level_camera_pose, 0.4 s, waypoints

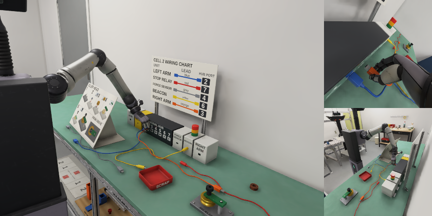R -71 526 1163, 14 98 14, 73 -1 -69, 12, tips 14 28 105, 18 52 106, 4 52 106, -11 47 102. Base. Camera 585, 1 32 95, 100 -4 0
R482631541514598514573499431012t500500500i500500500m500500500r500500500 B500500500

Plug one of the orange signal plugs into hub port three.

R483634541514598515573499431000t501520493i499488496m500495498r501498499
